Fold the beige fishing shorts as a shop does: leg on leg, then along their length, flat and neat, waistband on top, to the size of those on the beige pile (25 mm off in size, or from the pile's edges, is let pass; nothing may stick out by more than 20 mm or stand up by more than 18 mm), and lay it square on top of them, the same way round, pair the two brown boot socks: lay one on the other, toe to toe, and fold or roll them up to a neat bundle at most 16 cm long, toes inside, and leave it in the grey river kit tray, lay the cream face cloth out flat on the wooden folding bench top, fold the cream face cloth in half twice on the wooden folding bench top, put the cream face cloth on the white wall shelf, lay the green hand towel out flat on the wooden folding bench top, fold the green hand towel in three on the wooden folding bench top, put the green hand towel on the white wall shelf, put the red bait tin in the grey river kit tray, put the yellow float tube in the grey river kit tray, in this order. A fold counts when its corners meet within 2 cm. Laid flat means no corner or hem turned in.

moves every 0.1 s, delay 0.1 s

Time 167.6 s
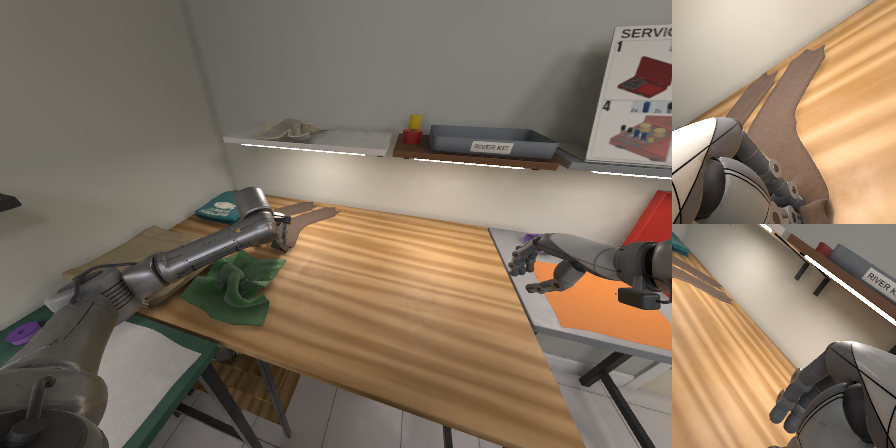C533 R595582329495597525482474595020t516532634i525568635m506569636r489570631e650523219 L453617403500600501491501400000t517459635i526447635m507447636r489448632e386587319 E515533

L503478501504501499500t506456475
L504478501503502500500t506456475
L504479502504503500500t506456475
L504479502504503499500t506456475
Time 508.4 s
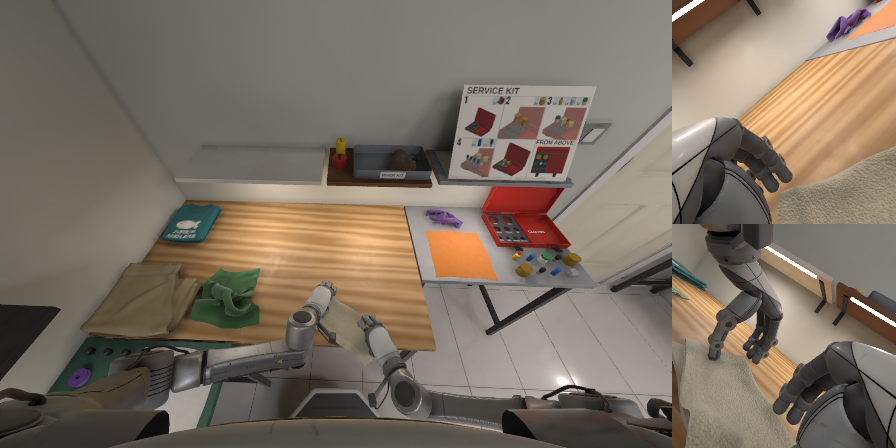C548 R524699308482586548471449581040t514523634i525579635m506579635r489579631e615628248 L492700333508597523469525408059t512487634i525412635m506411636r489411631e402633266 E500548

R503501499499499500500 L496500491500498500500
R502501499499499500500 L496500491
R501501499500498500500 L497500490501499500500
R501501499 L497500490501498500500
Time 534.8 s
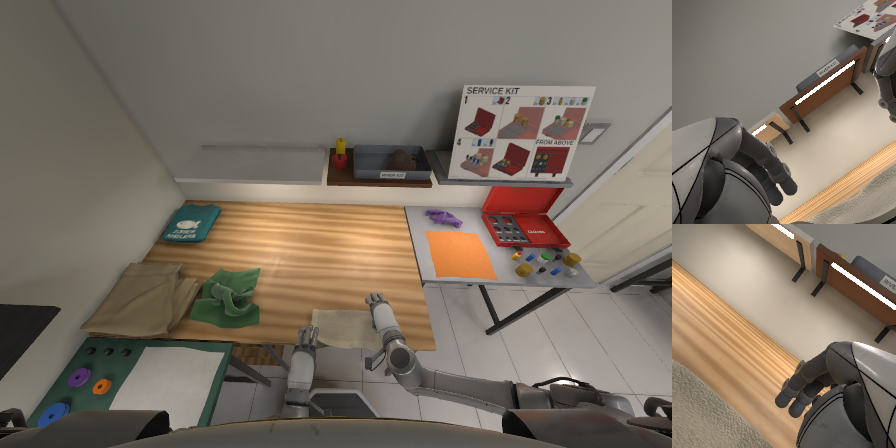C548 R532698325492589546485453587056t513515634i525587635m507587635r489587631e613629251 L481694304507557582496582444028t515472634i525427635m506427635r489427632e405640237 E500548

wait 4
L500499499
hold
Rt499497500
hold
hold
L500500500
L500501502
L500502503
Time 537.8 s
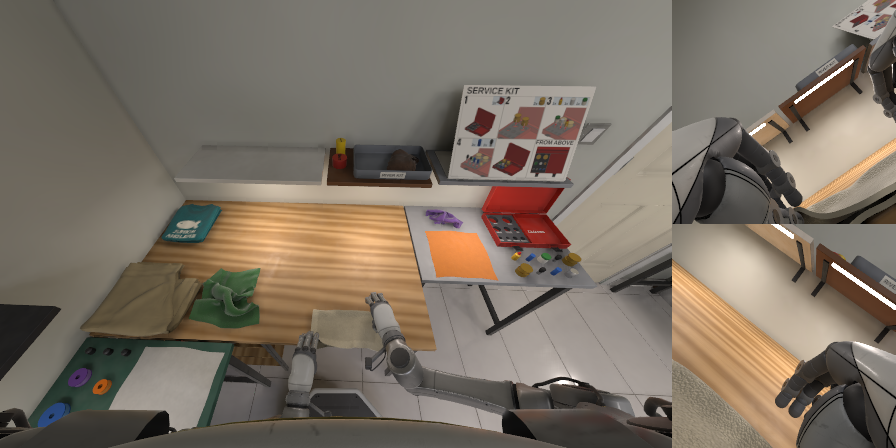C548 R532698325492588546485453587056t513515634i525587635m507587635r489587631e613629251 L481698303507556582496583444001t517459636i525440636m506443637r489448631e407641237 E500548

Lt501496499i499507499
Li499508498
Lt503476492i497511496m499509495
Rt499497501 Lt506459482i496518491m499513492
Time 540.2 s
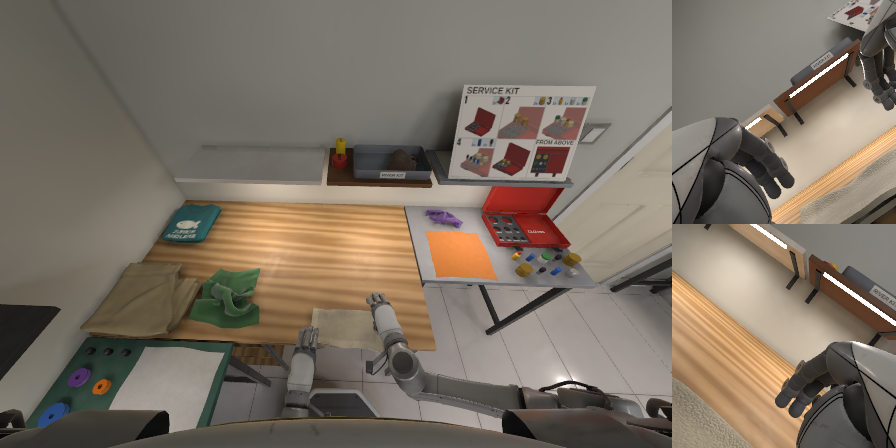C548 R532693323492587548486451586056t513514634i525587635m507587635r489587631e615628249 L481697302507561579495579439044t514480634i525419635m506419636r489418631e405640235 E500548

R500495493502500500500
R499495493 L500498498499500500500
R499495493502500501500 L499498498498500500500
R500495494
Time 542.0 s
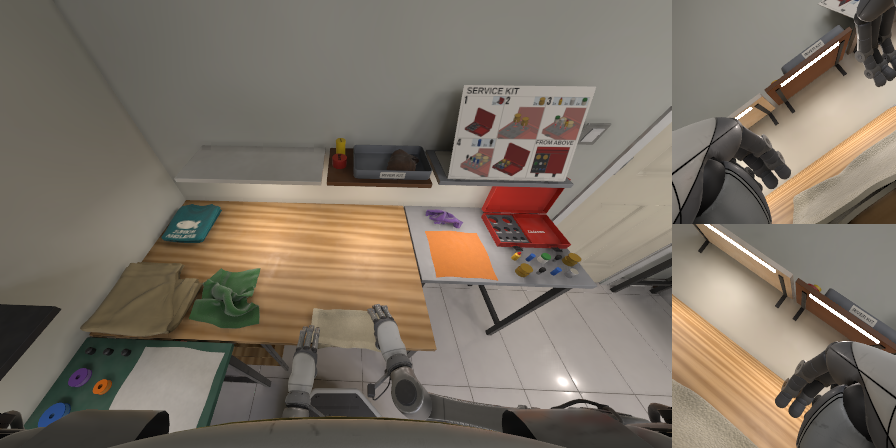C548 R531690312490581558487442580056t513515634i525587635m507587635r489587631e616628242 L482699300506568573495573432070t512492634i525406635m507406636r489406631e404639234 E500548

R500502488504501501500 L501504496496500501500
R500502488503500501500 L501504496496500501500
R500502488503500501500 L501504497497500500500
R499502488504500500500 L502503500497500500500
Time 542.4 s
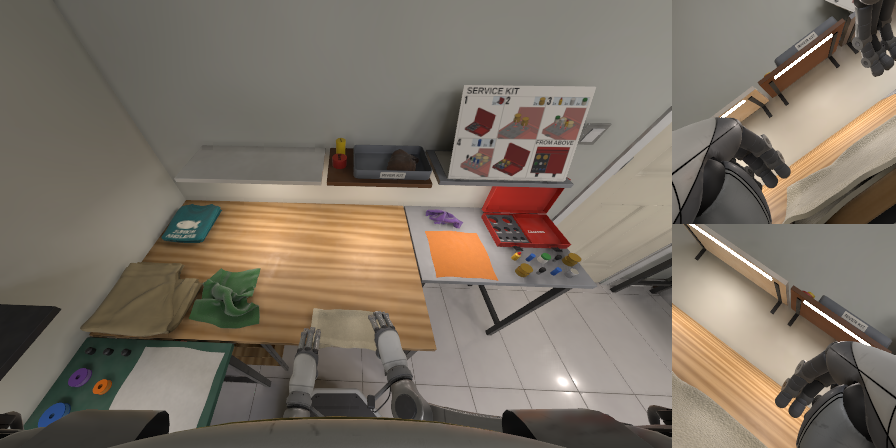C548 R531691307490578562488437577056t513515634i525587635m507587635r489587631e615629238 L483701298505573568494569427071t511493634i525406635m507406636r488405631e404640232 E500548

R499502488504501500500 L502503502496500500500
R499501488504501501500 L501503503496500500500
R500502487503500501500 L501502502496501500500
R500502488503500500500 L501502502496500500500
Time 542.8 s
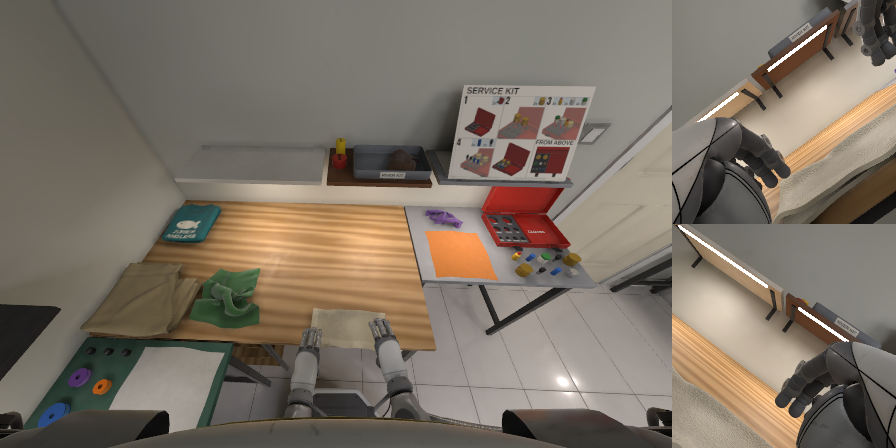C548 R531692303490574566489433573056t513515634i525587635m507587635r489587631e613630236 L483703299505576565494565424071t511493634i525406635m507406636r488405631e405640233 E500548

R500502488504500500500 L502503503497500500500
R500502488504500500500 L501504502
R499502488503500501500 L500504501
R499502488503501501500 L500504500
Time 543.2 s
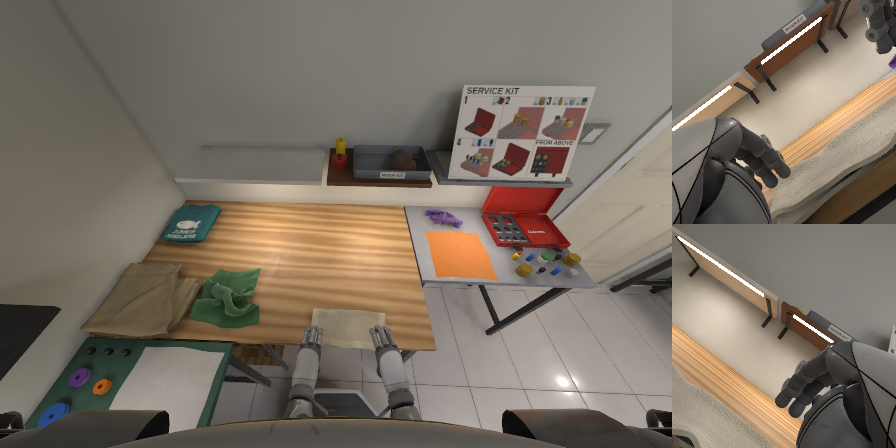C548 R531693298490570570490429569056t513515634i525587635m507587635r489587631e612631233 L484705300505579561494562422071t511493634i525406635m507406636r488405631e405640233 E500548

R499501488504501501500 L500504500
R500501488504500500500 L500504500
R500502488503500500500 L500505500
R500502488503501500500 L500505500
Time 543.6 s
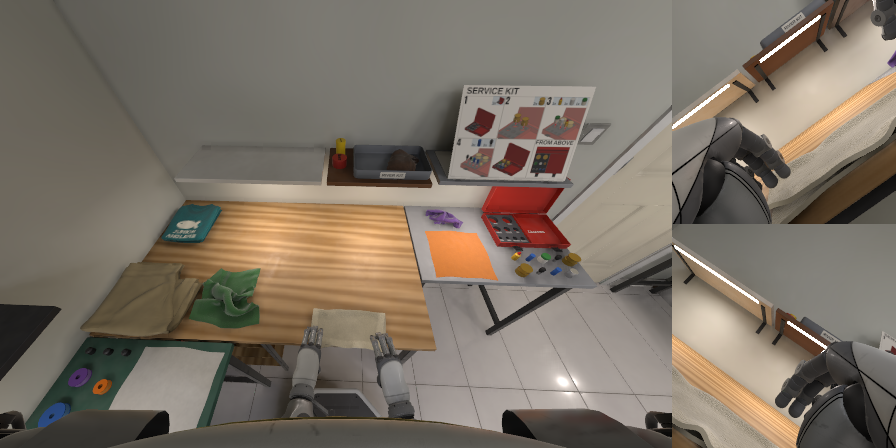C548 R531693294489567574491425566056t513515634i525587635m507587635r489587631e611632231 L484707301506579562494562422071t511493634i525406635m507406636r488405631e406640234 E500548

R500502488504501500500 L500504500
R499502488504500501500 L499504500
R499502490503500501500 L499504500
R500501494
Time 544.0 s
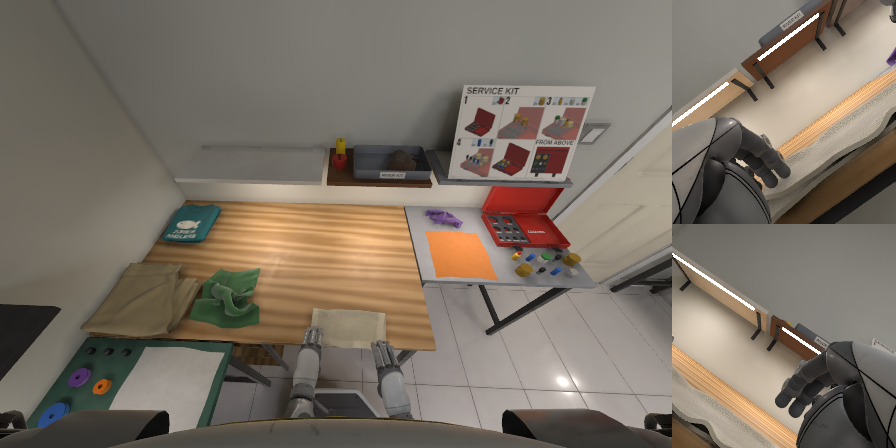C548 R531694289489563577492422562056t513515634i525587635m507587635r489587631e609633228 L484709301506579562494562422071t511493634i525406635m507406636r488405631e407641234 E500548

hold
hold
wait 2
L500501498m500500499
L499501496
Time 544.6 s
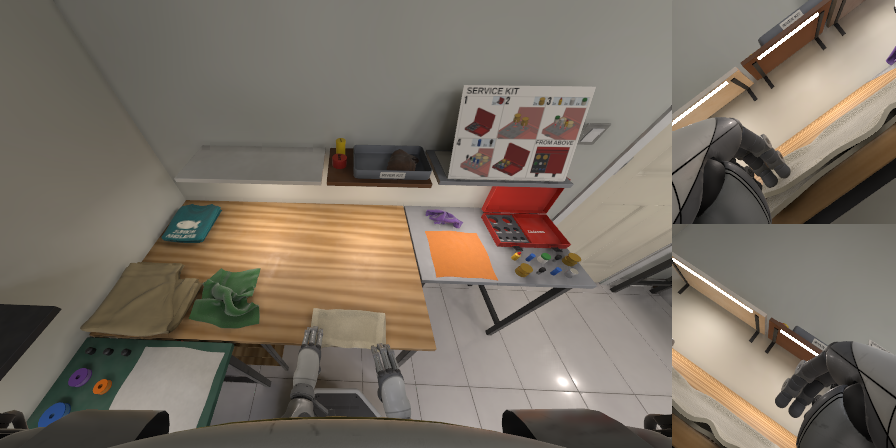C548 R531694287490562578492421561056t513515634i525587635m507587635r489587631e608633228 L484709301506579562494562422071t511493634i525405635m507405636r488405631e407641234 E500548

L499500494
L499500493501500500500
L499500492
L499500492501500500500i500501500
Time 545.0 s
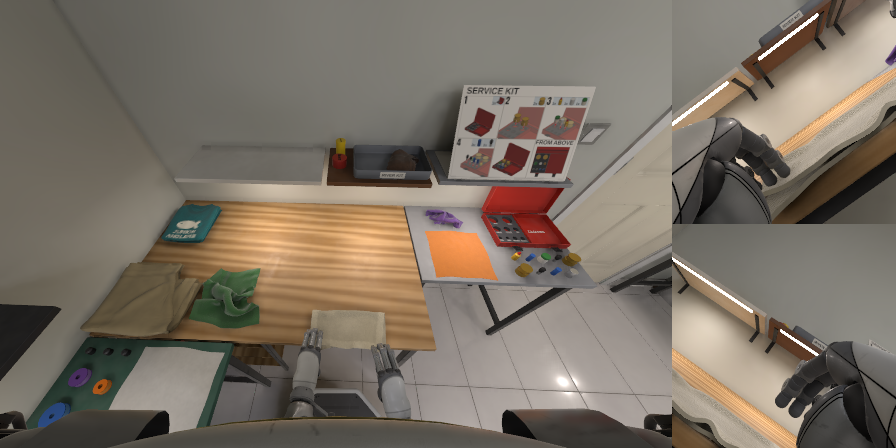C548 R531694287490562578492421561056t513515634i525587635m507587635r489587631e608633228 L484709299506578562494562422072t511493634i525405635m507404635r488405631e407641233 E500548

L499501492501500500500m500501501
L499501493502500500500
L499500493i500502501
L498500492501500500500m500502500
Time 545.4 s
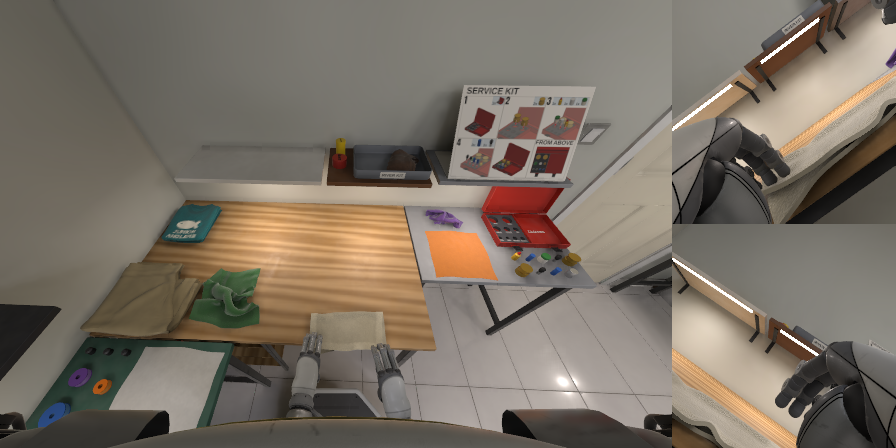C548 R531694287490562578492421561056t513515634i525587635m507587635r489587631e608633228 L483710296506577564494564424073t511493634i525404635m507404636r488405631e407641231 E500548

L498500492501500500500
L499501492501500500500i500502500
L499501494
L499500495e500500502
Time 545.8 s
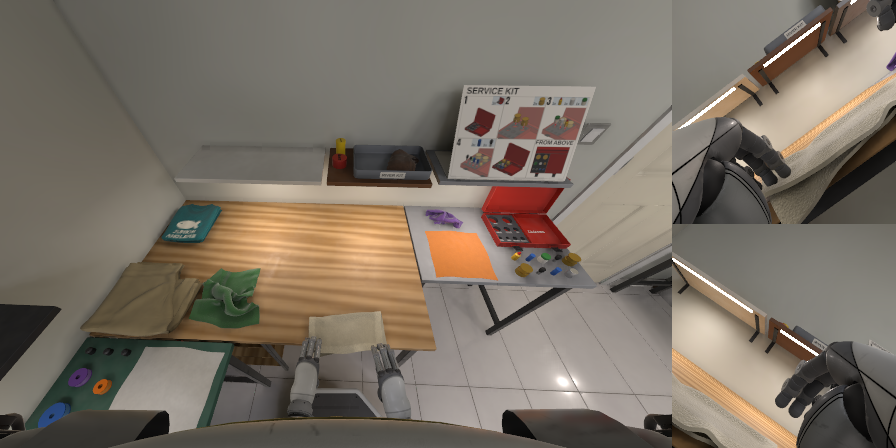C548 R531694287490562578492421561056t513515634i525587635m507587635r489587631e608633228 L483710293506576565494565424072t511493634i525405636m507405635r488405631e407641230 E500548

Lm499502500e500500503
Li500502499
L500500500500500500500
Lm500501500
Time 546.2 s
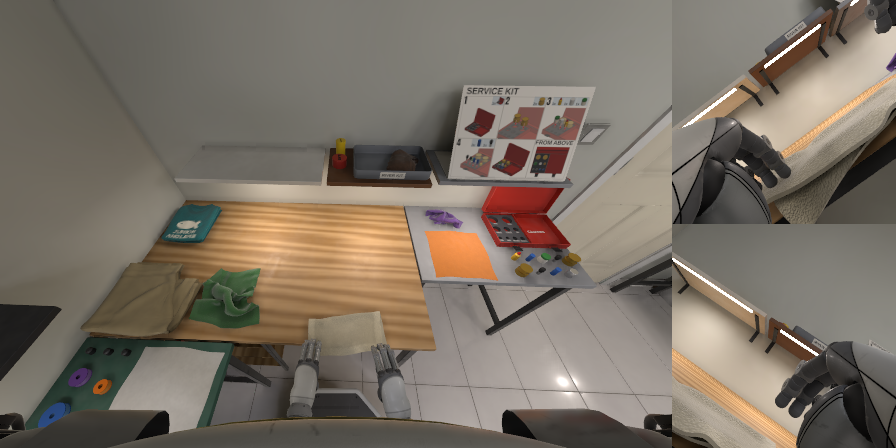C548 R531695287490562578492421561056t513515634i525587635m507587635r489587631e608633228 L483710292506576565494565425071t511493634i525406636m506406635r488405631e407641231 E500548

hold
hold
L499498500
L499496500
L500493499m501500500
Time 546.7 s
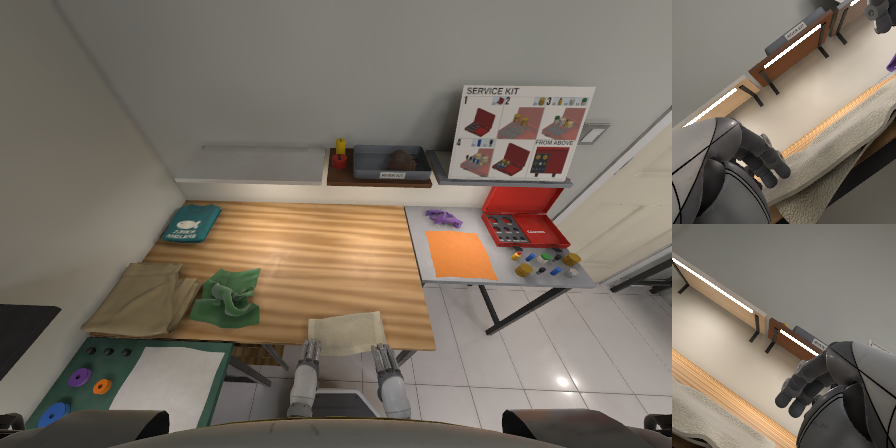C548 R531695287490562578492421561056t513515634i525587635m507587635r489587631e608633228 L483710292506576565494565425071t511493634i525406635m506406635r488405631e407641231 E500548

L500492499501500500500i500499501
L500493499504500500500m500499500
L500495499507500499500i500499500
L500496498509500499500
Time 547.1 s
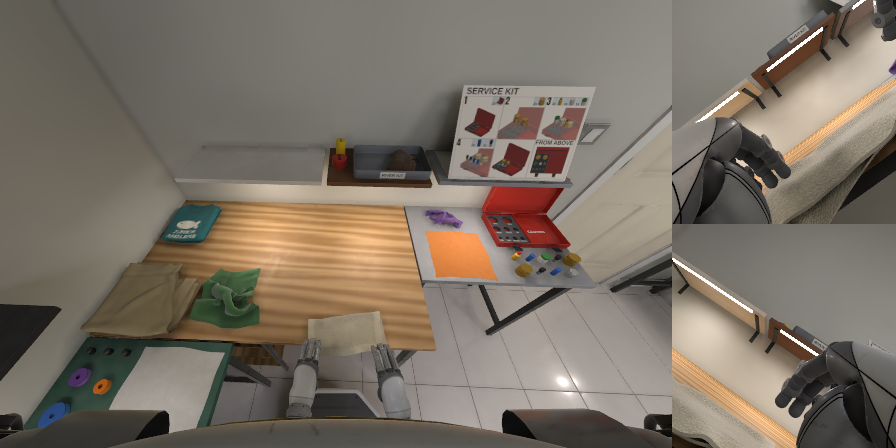C548 R531695287490562578492421561056t513515634i525587635m507587635r489587631e608633228 L483707292505574567493567426071t511493634i525406636m507406635r488405631e406640230 E500548

L499497498509500499500
L499498498509500499500
L499498497509500499500
L499498497509500499500
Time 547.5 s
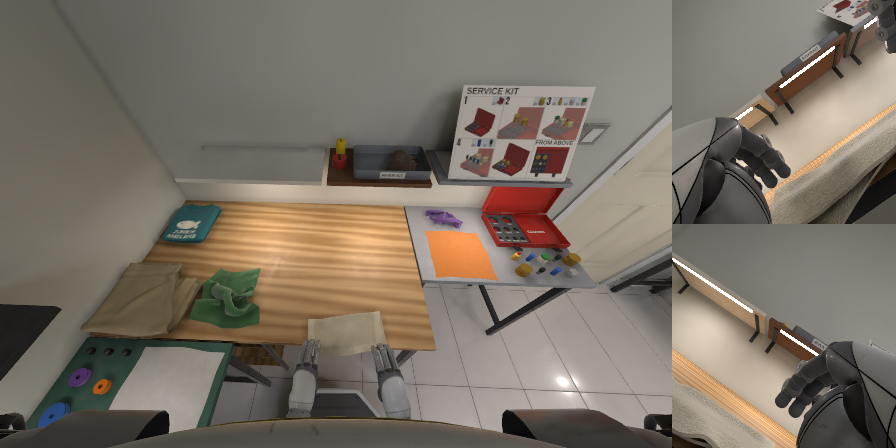C548 R531695287490562578492421561056t513515634i525587635m507587635r489587631e608633228 L482705292507565576495576435071t511493634i525405635m506406635r488405631e409641231 E500548

L498499497509500499500
L498500496509499500500
L499500496509500500500
L499500497507500499500
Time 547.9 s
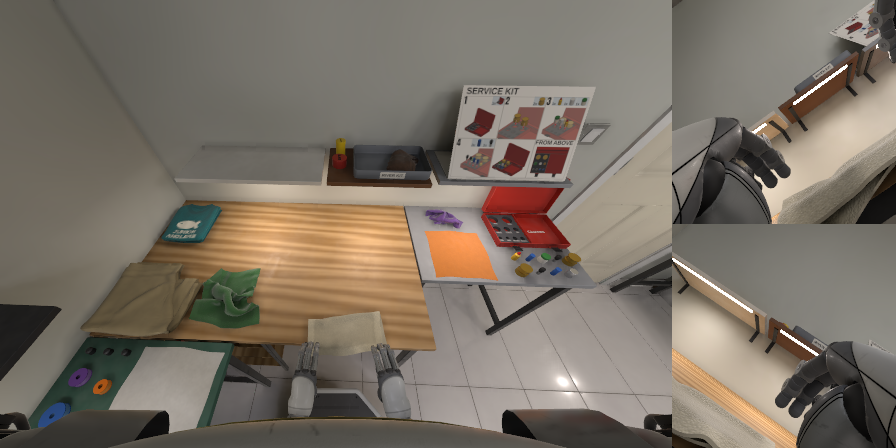C548 R531695287490562578492421561056t513515634i525587635m507587635r489587631e608633228 L482704291507554584496584446071t511493634i525405635m506406635r488405631e413642231 E500548

L499500498505500499500
hold
hold
hold
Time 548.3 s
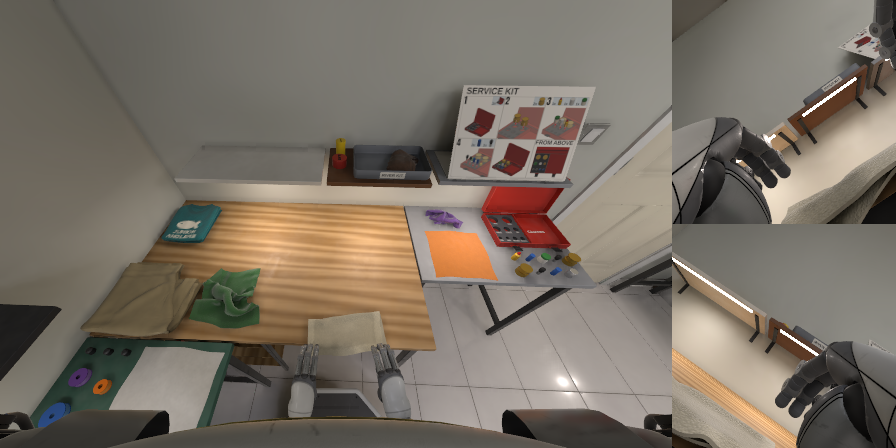C548 R531695287490562578492421561056t513515634i525587635m507587635r489587631e608633228 L482704290508547588496588453071t511493634i525405635m506406635r488405631e416643232 E500548

hold
hold
L499500500
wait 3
L499499501
L499499504
L500500507
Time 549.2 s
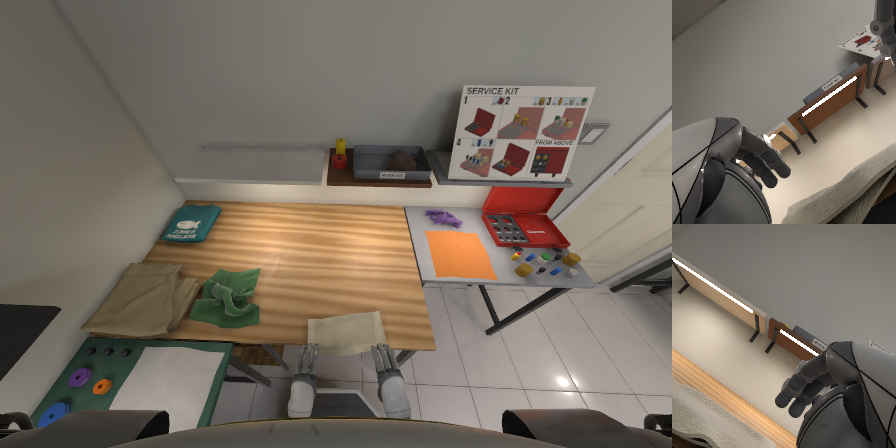C548 R531695287490562578492421561056t513515634i525587635m507587635r489587631e608633228 L481704290508547588496588453071t511493634i525405635m506406635r488405631e416643232 E500548

L500500508
L500500508
L499499508
L500499507
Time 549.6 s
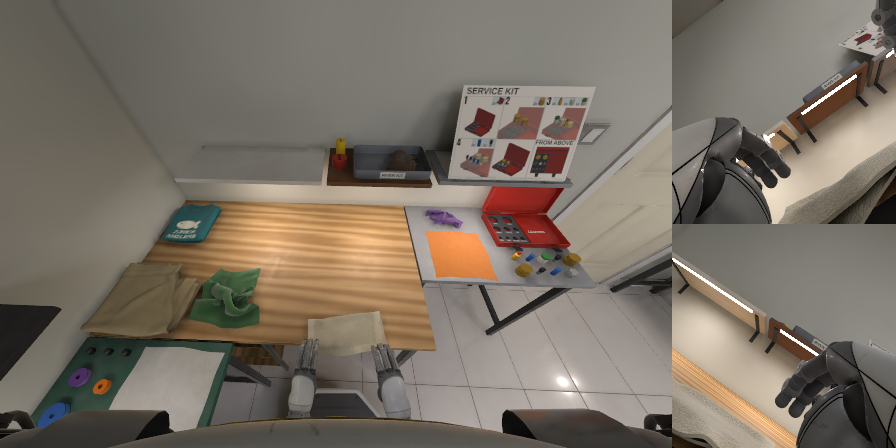C548 R531695287490562578492421561056t513515634i525587635m507587635r489587631e608633228 L481704294508547588496588453071t511493634i525405635m506406635r488405631e416643234 E500548

L500500505
L500500504
L500499504
hold
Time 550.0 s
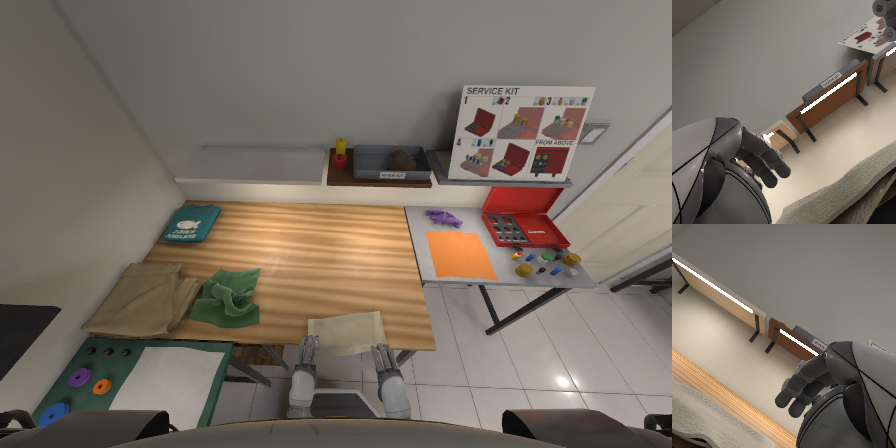C548 R531695287490562578492421561056t513515634i525587635m507587635r489587631e608633228 L482704296508547588496588453071t511493634i525405635m506406635r488405631e416643235 E500548

L499498501
L499496500
L499494500
L500493500
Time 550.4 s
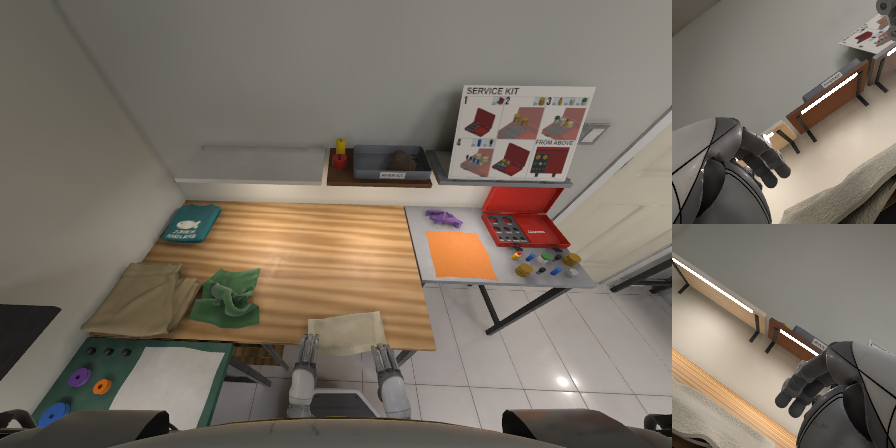C548 R531695287490562578492421561056t513515634i525587635m507587635r489587631e608633228 L481703297508547588496588453071t511493634i525405635m506406635r488405631e415643236 E500548

L500492500
L500491500
L500491500
L500492501
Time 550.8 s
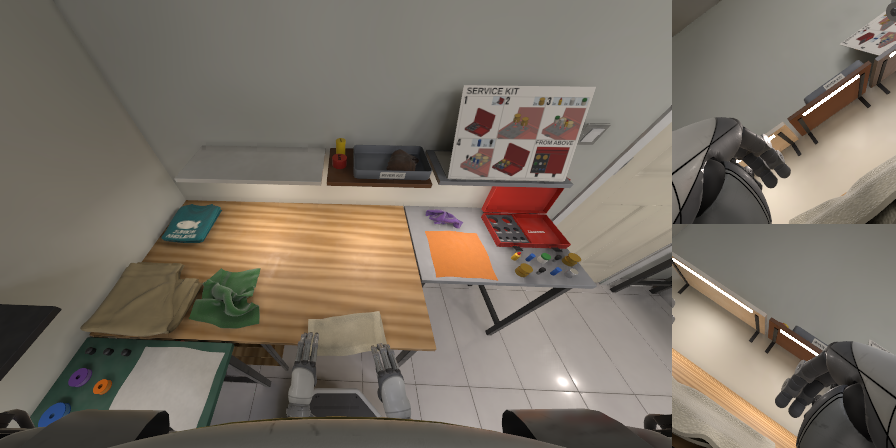C548 R531695287490562578492421561056t513515634i525587635m507587635r489587631e608633228 L481700297508547588496588453071t511493634i525405635m506406635r488405631e413643235 E500548

L500493501
L500493502
L500494502
L500495502
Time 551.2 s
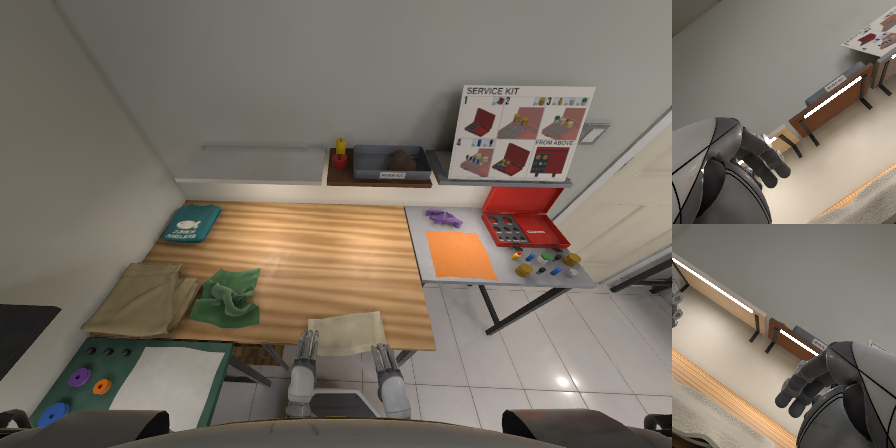C548 R531695287490562578492421561056t513515634i525587635m507587635r489587631e608633228 L482697298508547588496588453071t511493634i525405635m506406635r488405631e411642236 E500548

L499496501
hold
hold
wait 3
L501499499
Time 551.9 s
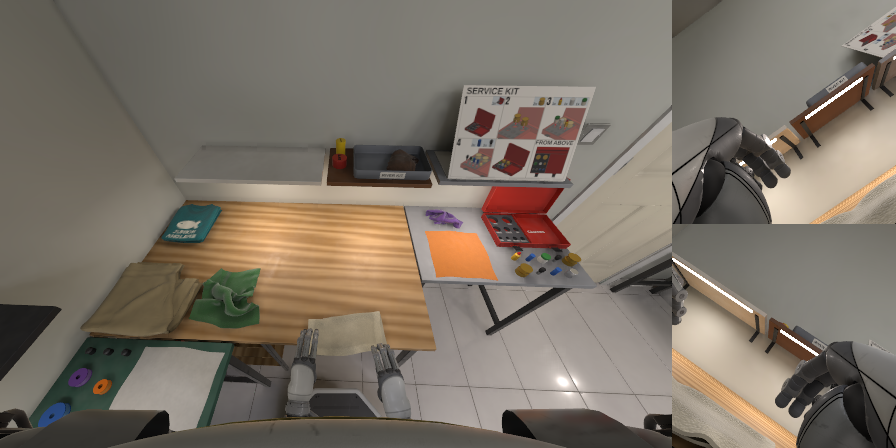C548 R531695287490562578492421561056t513515634i525587635m507587635r489587631e608633228 L482696299508547588496588453071t511493634i525405635m506406635r488405631e410642236 E500548

hold
hold
hold
L499501499t500498500i500504500m500504500r500504500
L499502498t501497500i500506500m500505500r500505500
